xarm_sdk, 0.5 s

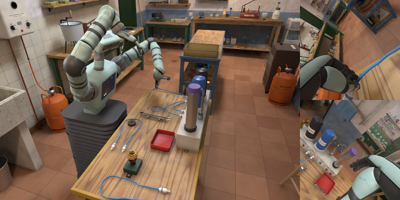R 371 -163 1345, 0 0 -100, 100 0 0, 81, tips 13 -10 103, 18 89 104, 3 90 105. L 365 302 928, -13 -5 -99, 37 -93 0, 2, tips 14 -30 106, 20 -46 107, 7 -43 107. Base. Camera 771 -1090 1662, -27 82 -50, 95 30 -2
right.set_servo_cartesian([370.9, -162.7, 1345.1, -179.8, 0.0, 90.0])
right.set_gripper_position(850)
right.move_thumb(12.6, -10.3, 103.3)
right.move_index(17.8, 89.0, 104.3)
right.move_middle(3.4, 89.6, 105.3)
left.set_servo_cartesian([364.9, 302.0, 928.3, 179.9, 8.0, 21.5])
left.set_gripper_position(16)
left.move_thumb(13.5, -30.3, 105.7)
left.move_index(20.3, -45.8, 106.5)
left.move_middle(7.5, -43.2, 106.7)
base.move(0.0, 0.0, 0.0)

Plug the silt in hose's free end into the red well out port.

right.set_servo_cartesian([370.7, -162.7, 1345.1, -179.9, -0.1, 90.0])
left.set_servo_cartesian([389.6, 298.0, 953.1, 180.3, 8.9, 43.2])
left.set_gripper_position(0)
left.move_thumb(15.5, -55.3, 94.7)
left.move_index(17.3, -31.8, 100.5)
left.move_middle(3.8, -31.1, 100.1)
base.move(0.1, 0.0, 0.0)
